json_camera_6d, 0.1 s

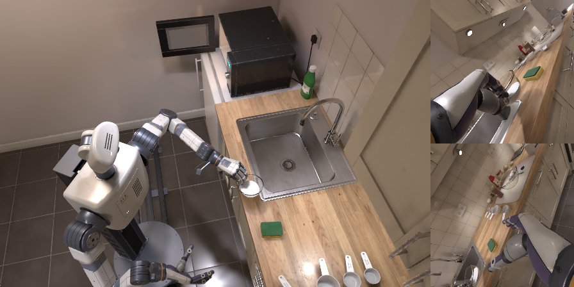R -53 432 1233, 72 -48 51, 63 75 -18, 96, tips 15 -12 123, 21 106 124, 4 106 125, -13 107 122, -28 104 102. L 123 180 1569, 61 66 44, -56 -4 83, 0, tips 16 -36 123, 21 -50 125, 6 -50 124, -12 -55 121, -27 -49 109. Base. Camera 1497, -3 -58 -82
{"right": {"position": [-0.053, 0.432, 1.233], "rotation": [0.296, -0.452, -0.841, 0.631, 0.754, -0.184], "gripper": 0.096, "thumb": [0.015, -0.012, 0.123], "index": [0.021, 0.106, 0.124], "middle": [0.004, 0.106, 0.125], "ring": [-0.013, 0.107, 0.122], "little": [-0.028, 0.104, 0.102]}, "left": {"position": [0.123, 0.180, 1.569], "rotation": [-0.559, 0.754, -0.344, -0.558, -0.035, 0.829], "gripper": 0.000, "thumb": [0.016, -0.036, 0.123], "index": [0.021, -0.050, 0.125], "middle": [0.006, -0.050, 0.124], "ring": [-0.012, -0.055, 0.121], "little": [-0.027, -0.049, 0.109]}, "base": [0.000, 0.000, 0.000]}

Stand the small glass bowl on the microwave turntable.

{"right": {"position": [-0.052, 0.432, 1.233], "rotation": [0.297, -0.452, -0.841, 0.630, 0.755, -0.184], "gripper": 0.096, "thumb": [0.015, -0.012, 0.123], "index": [0.021, 0.106, 0.124], "middle": [0.004, 0.106, 0.125], "ring": [-0.013, 0.107, 0.122], "little": [-0.028, 0.104, 0.102]}, "left": {"position": [0.108, 0.178, 1.570], "rotation": [-0.569, 0.749, -0.340, -0.554, -0.044, 0.831], "gripper": 0.000, "thumb": [0.019, -0.072, 0.104], "index": [0.018, -0.027, 0.113], "middle": [0.005, -0.042, 0.119], "ring": [-0.012, -0.051, 0.119], "little": [-0.027, -0.049, 0.109]}, "base": [0.000, 0.000, 0.000]}
